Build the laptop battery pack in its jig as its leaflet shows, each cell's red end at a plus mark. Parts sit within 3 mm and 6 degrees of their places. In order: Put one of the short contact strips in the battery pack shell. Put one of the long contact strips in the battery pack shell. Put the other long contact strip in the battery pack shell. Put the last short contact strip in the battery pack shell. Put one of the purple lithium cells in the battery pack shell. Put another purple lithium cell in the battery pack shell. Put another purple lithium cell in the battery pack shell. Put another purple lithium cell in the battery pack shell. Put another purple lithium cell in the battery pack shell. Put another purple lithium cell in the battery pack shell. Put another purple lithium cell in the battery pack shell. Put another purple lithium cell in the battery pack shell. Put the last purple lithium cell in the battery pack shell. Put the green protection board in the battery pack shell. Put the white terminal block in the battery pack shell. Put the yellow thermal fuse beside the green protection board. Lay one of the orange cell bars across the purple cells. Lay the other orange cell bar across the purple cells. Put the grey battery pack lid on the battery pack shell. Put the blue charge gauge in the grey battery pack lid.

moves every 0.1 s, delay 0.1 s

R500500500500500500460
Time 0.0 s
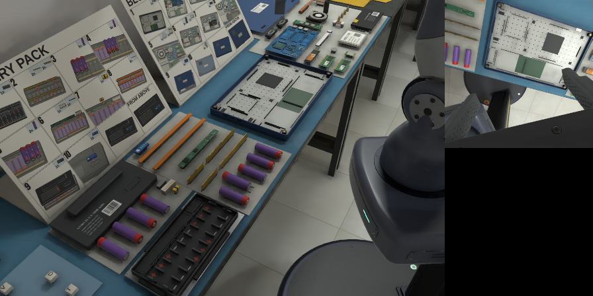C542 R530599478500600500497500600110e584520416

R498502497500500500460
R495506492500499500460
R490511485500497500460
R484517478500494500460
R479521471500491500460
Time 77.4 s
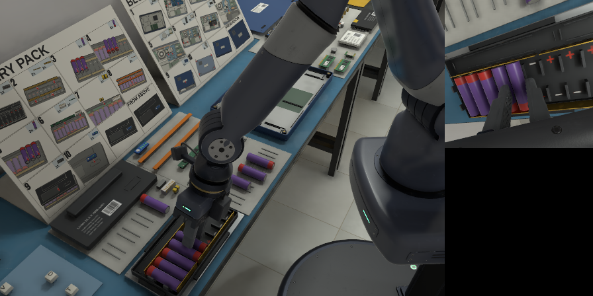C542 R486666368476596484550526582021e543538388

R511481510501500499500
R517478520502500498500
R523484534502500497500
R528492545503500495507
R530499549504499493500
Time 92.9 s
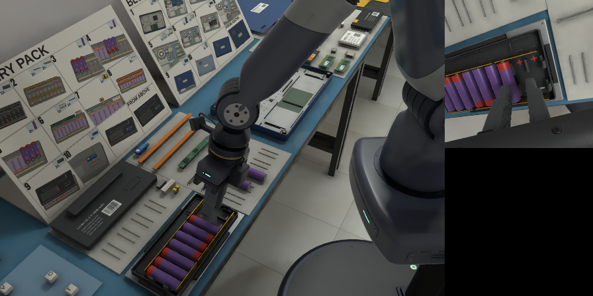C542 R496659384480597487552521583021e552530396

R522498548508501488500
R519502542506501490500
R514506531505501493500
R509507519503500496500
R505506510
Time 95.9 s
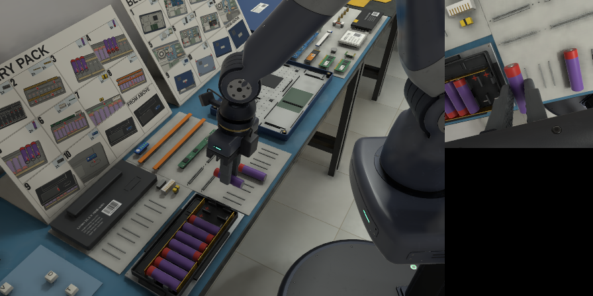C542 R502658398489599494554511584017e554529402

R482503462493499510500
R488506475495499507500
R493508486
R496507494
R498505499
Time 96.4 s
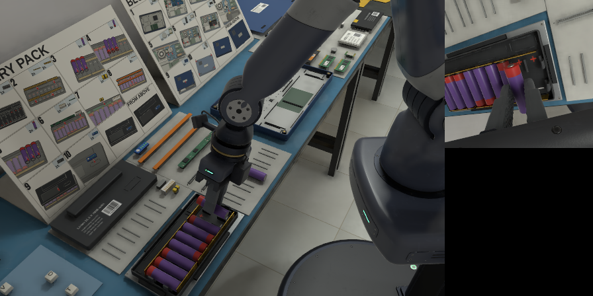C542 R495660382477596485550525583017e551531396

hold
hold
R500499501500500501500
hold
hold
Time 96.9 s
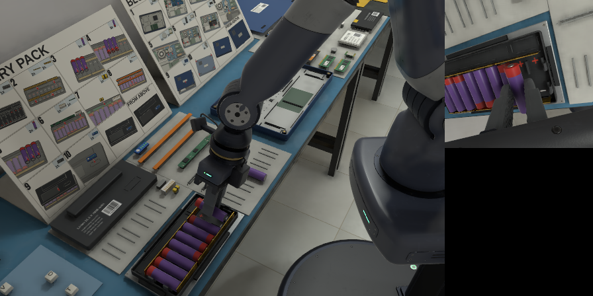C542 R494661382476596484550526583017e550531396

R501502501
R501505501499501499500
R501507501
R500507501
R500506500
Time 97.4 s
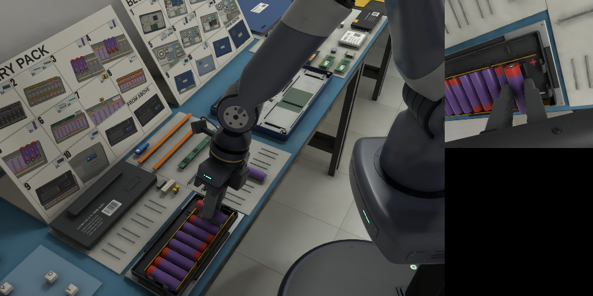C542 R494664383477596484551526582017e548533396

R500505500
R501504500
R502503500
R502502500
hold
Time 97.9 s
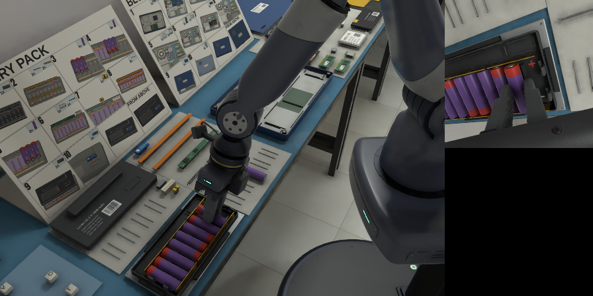C542 R494666382477596484551526582017e546534396

hold
R500500500500500500515
R500500500500500500504
hold
hold
hold
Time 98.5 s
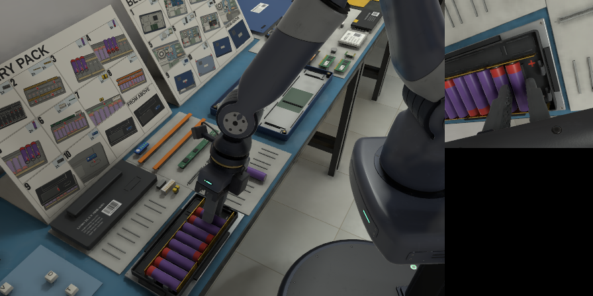C542 R494666382477596484551526582021e546534396

R502495501
R505488504
R509481511501500499500
R514479519503500497500
R521485530505499493500
R526494540506499491507
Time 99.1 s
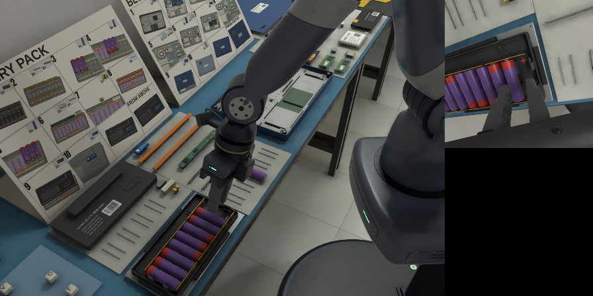C542 R498659387479597486551523583021e553530398

R528500544507499490500
R529503545507499489500
R525503539506499491500
R519503530505499494500
R514503520504500496500
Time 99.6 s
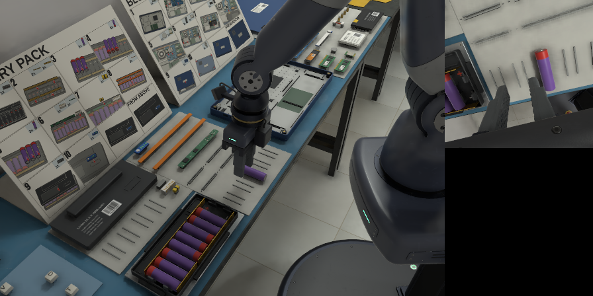C542 R512659409496600496552505585028e557527406

R509504513502500497500
R504504506
R501503502
hold
hold
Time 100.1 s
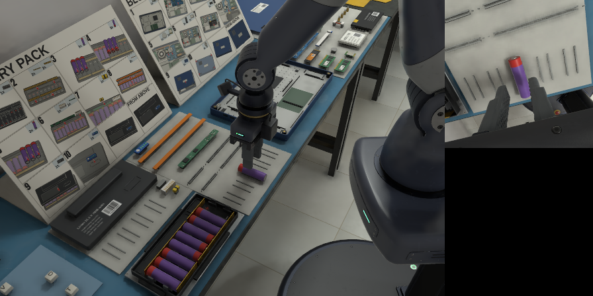C542 R516660415500600500552500586028e556528408

hold
R501504501
R501508501
R500513500
R500516500
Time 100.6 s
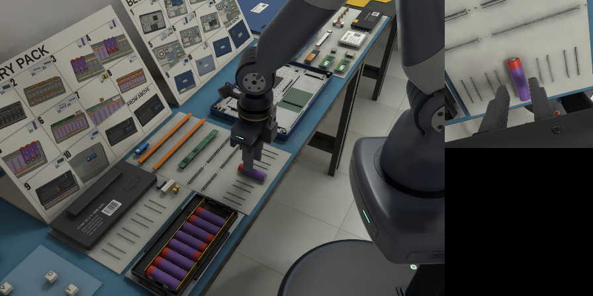C542 R516663415500600500552500586028e555529408

R501514501
R501509501
R501505500
R501503500
hold
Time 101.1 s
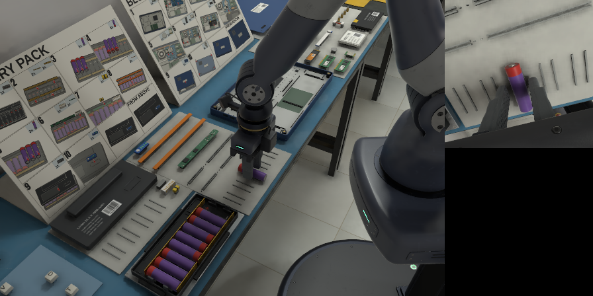C542 R516669415500600500552500585028e549532409

hold
R501499501500500500472
hold
hold
R500500500
R500499500
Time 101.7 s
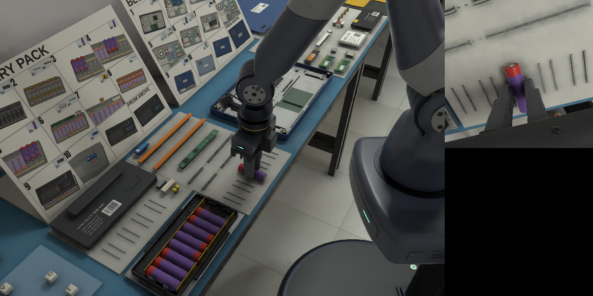C542 R516669415500600500552500586017e549532410

R501495500
R501489500
R497481495499500502500
R491475487498500503500
R484479475497500506500
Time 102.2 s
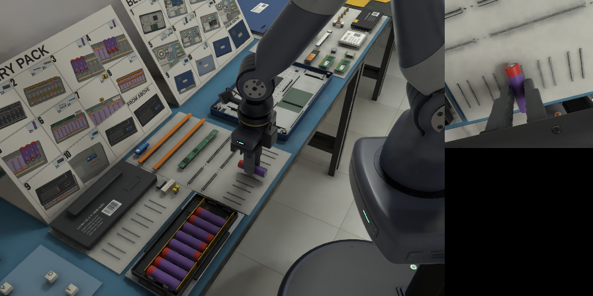C542 R516664414499600499552501585017e553530409

R477487464496501508500
R474494460495501509500
R473498461494500510500
R477501466495500509500
R482502474496500506500
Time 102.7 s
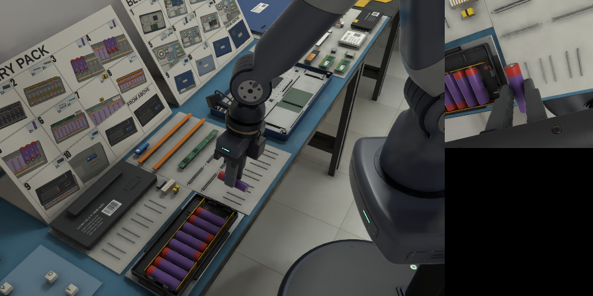C542 R504658396485599492552515584017e556528401

R489505483
R494507491499500502500
R497506497
R499504500
hold
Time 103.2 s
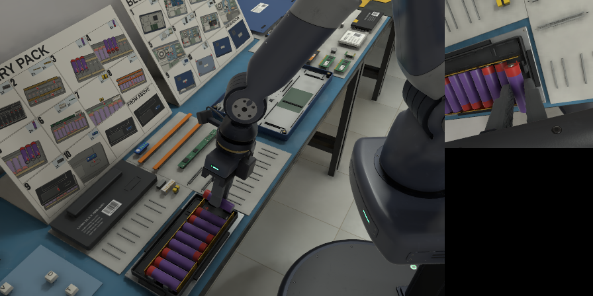C542 R498661388479597489551521584017e552530398

hold
hold
R499502500
R498504500499501499500
R499505500
R500505500500500500500
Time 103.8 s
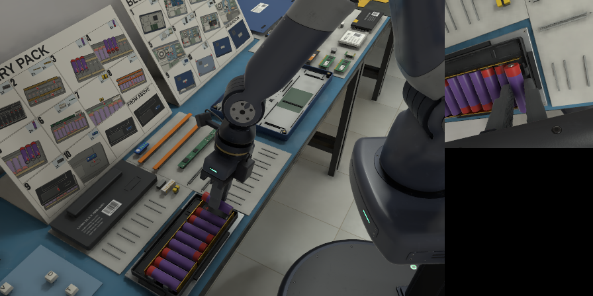C542 R497662388479597488551521583017e550531398

R501505500
R501504499
R501503499
R501503499
R501502500
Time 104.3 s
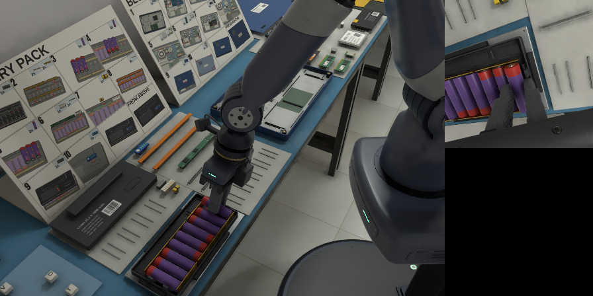C542 R497665387479597489551521583017e548533397

R501501500
R501501500
R500501500500500500515
R500501500500500500504
R501500501
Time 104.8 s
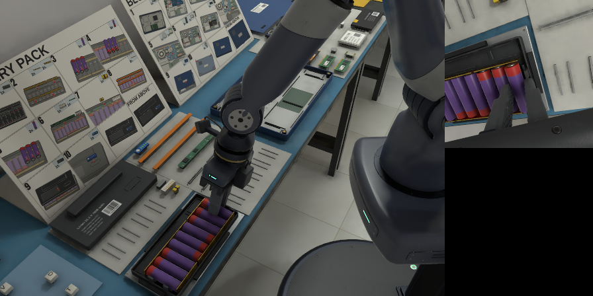C542 R497666387479597489551521583022e547533397

R502494502
R503486504
R501480517501500499500
R497480531502500496500
R489487545503500494500
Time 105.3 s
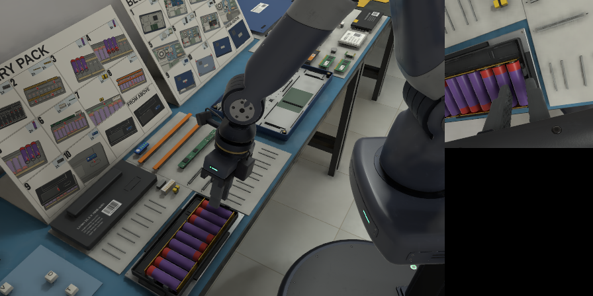C542 R497661390480597489551520584021e552530399

R484494555504500493509
R483499556505501491500
R483500555505501491500
R484502549504500493500
R487504541504500495500
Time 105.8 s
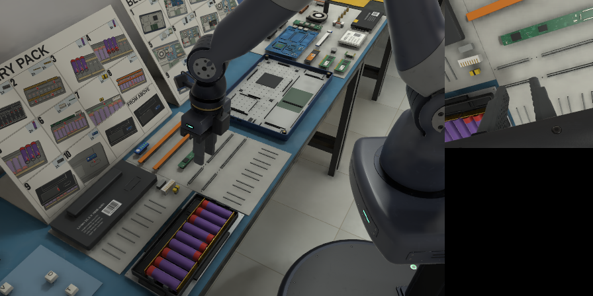C542 R489657417494600496554507584030e547534410

R490505531503500496500
R493506520
R496505511501500499500
R499503505
hold
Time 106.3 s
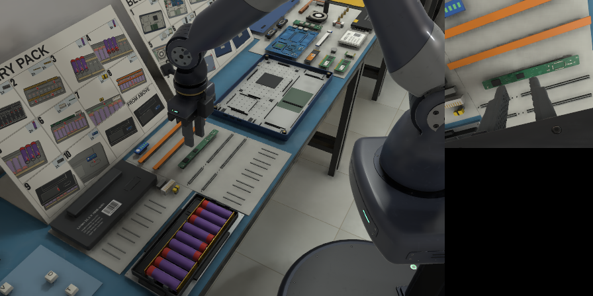C542 R484660432500600499554500584030e540540417

R501500500
hold
hold
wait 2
R501503501500500500488
R501507501
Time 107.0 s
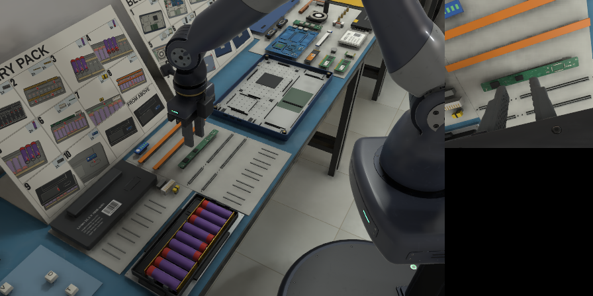C542 R484660433500600500554500584030e540540417

R502513501
R502516501
R501514500
R501510499
R501506499
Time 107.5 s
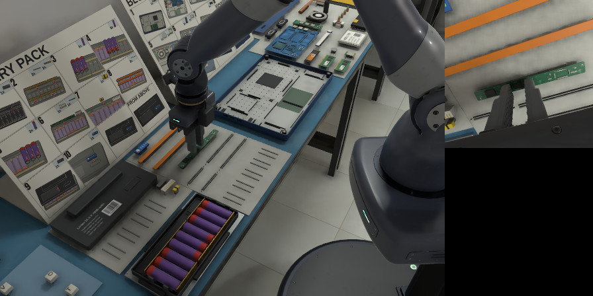C542 R485667433501600500554500584018e537543418

hold
hold
R501500500500500501482
hold
hold
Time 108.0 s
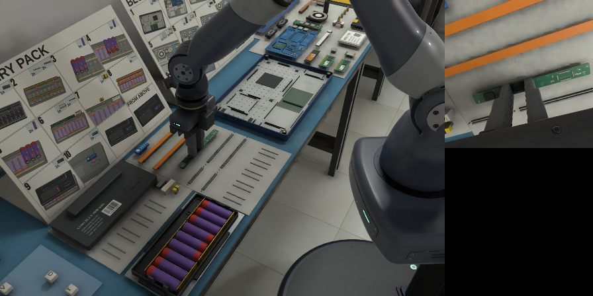C542 R485669433500600500554500584015e536544418

R500500500
R500499500
R500493500
R500486498
R498477489
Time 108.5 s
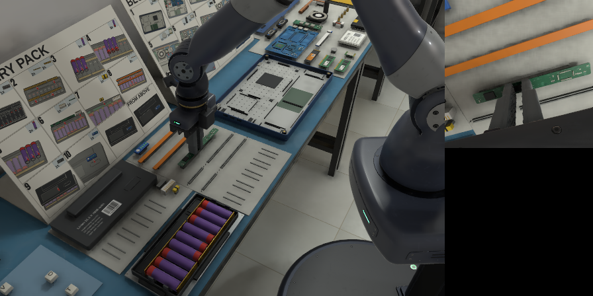C542 R484667433500600500554500584011e536543418

R496473477
R492480461
R490493448
R490500442500499499500
R491501443
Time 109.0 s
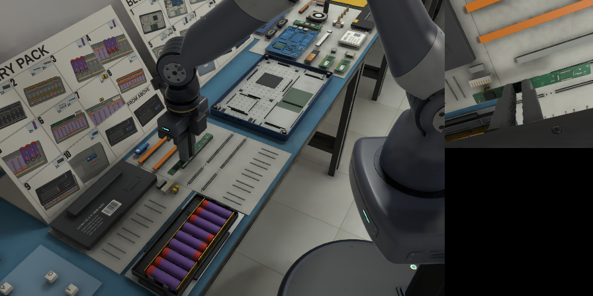C542 R481658413500600500554500584011e540539409

R490499444
R488498443499499501500
R487498445
R487500448
R490503453
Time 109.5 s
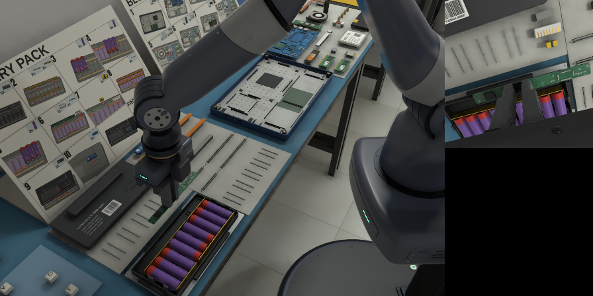C542 R474658383500600500553500585011e536542393

R493507459
R496510473
R497511486
R498508495
R500504499
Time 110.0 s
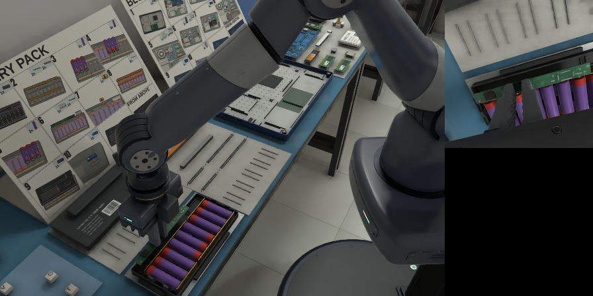C542 R470663367500600500553500585011e532548384

R501501501
hold
R501500501
hold
hold
R501501501
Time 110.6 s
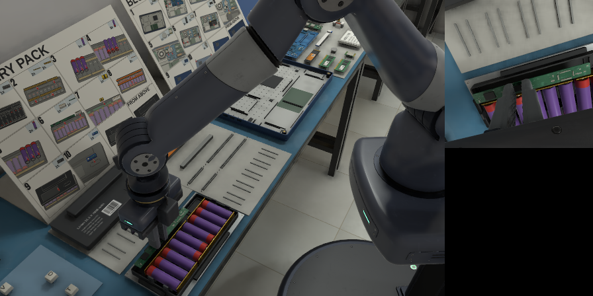C542 R470664366500600500552500585011e531549383

R501504501500500499500
R501507501
R501508501
R501506501
R501505501
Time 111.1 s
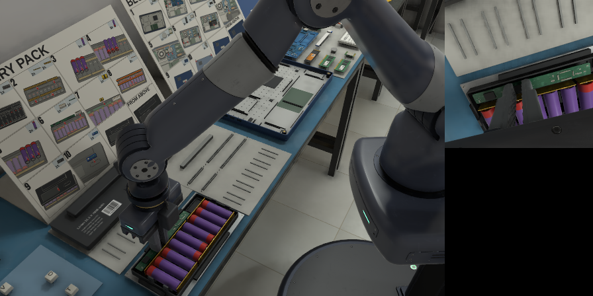C542 R471667367501600500552499585011e530550383

R501503501
R501502502
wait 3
R501500500
hold
R501500500499500500515
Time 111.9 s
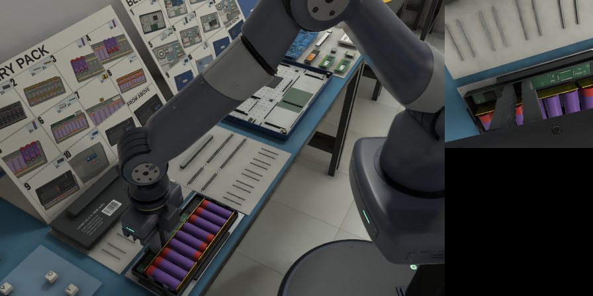C542 R471669367501600500553500585011e529551383

R501500501499500500505
R501500501500500500500
hold
hold
R501499501
R501497501
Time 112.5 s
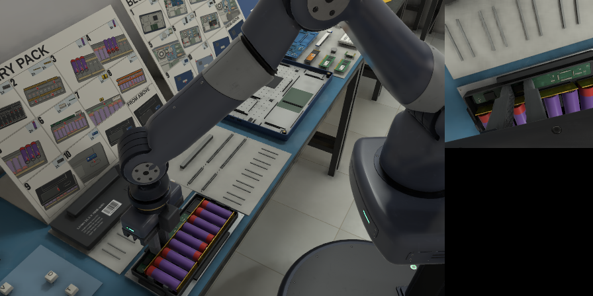C542 R471669367501600500552500585016e529551383

hold
R501497501
R501498501500500500484
hold
hold
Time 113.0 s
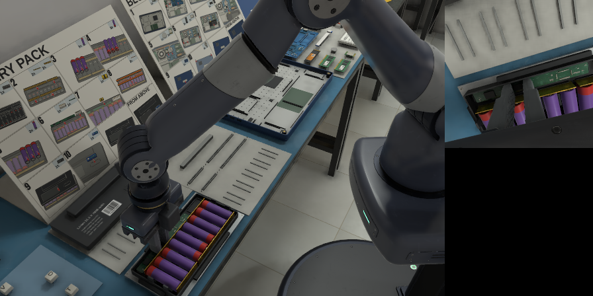C542 R471668367501600500552500585009e530551383

hold
hold
R501500500
R501501500
R500502500
R500502500
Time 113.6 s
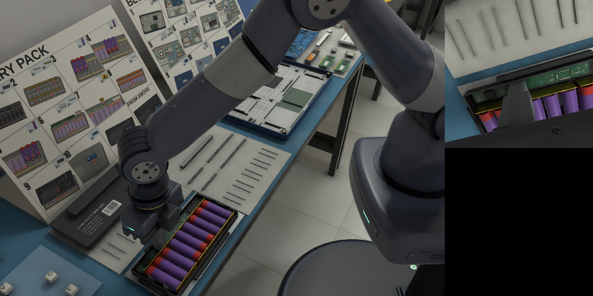C542 R471668367501600500552500585000e529551383

hold
R501503501
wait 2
R501497501
R501490502
R501479506501500502500
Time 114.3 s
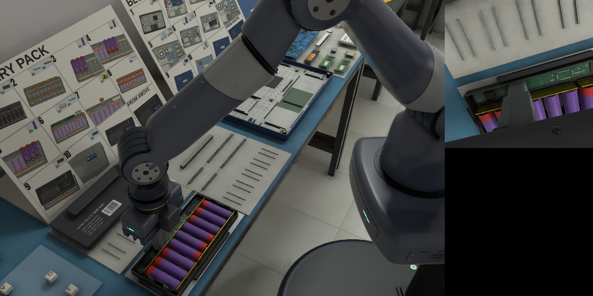C542 R471668367501600500552500585000e529551383

R502472512503500506500
R503475525507501512500
R504482537511501516540
R504488540513501519540
R504492540513501521540
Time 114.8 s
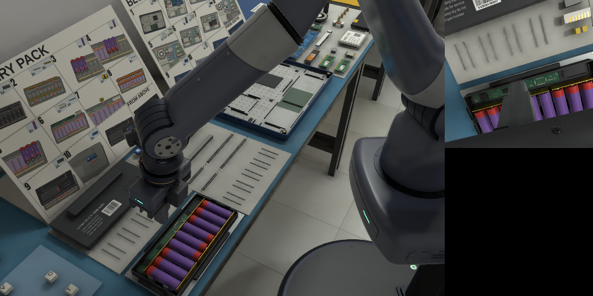C542 R472657377485598510553500585000e539541386

R504497536512501519540
R504500533511501517533
R503503530510501515500
R502505528508501512500
R502508523506500510500
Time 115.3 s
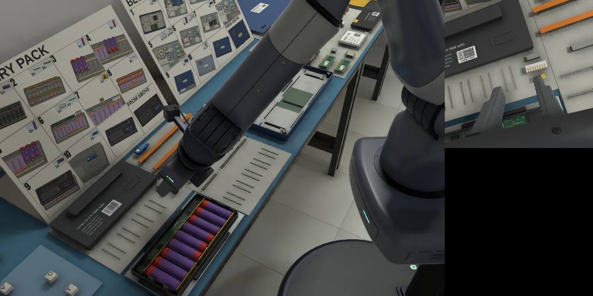C542 R473656396455584530555500584044e545536389

R501508515504500507500
R501507507503500504500
R501505503
hold
hold
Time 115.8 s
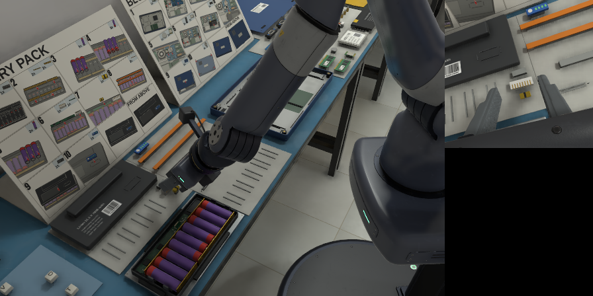C542 R474660403446577535555500584050e541539389

hold
R502504500500500500495
R502509500
R499515503499501500500
R495517505
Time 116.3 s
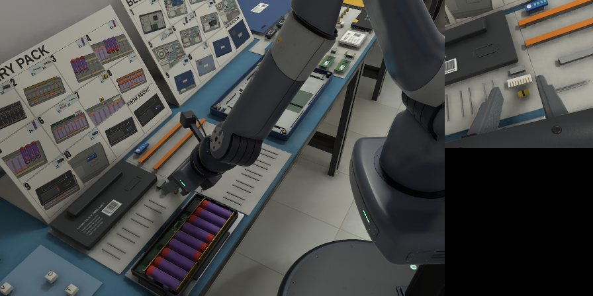C542 R474663403446577536555500583045e539540389

R494514506500500500500
R495508505
R497504503
R499502502
R500501501
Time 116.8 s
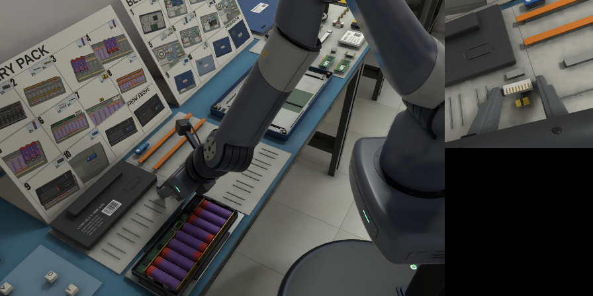C542 R471669405447577536555500583045e533545390

R501500501500500500460
R501500500500500500460
R501499501500500500460
hold
hold
